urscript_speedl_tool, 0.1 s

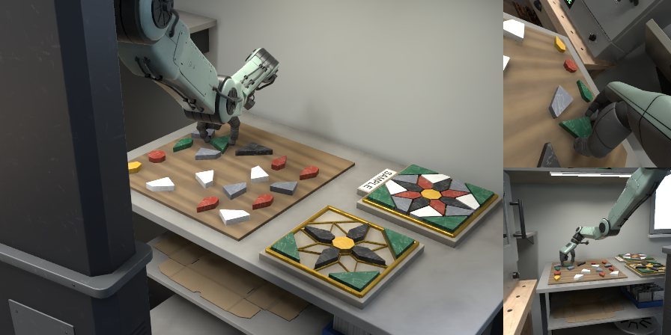R -85 791 1655, 4 98 17, -97 0 23, 32, tips 19 20 149, 20 89 151, 7 52 89, -13 49 80. Base. Camera 821, 0 47 88, 100 -1 0

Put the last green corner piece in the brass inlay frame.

speedl(in_tool([0.000, 0.000, 0.000, 0.00, 0.00, 0.00]), a=5)
rq_move(222)
set_thumb([0.000, 0.028, -0.003])
set_index([0.003, -0.029, -0.005])
set_middle([0.005, 0.000, -0.015])
set_ring([0.000, 0.000, -0.015])
set_base([0.000, 0.000, 0.00])
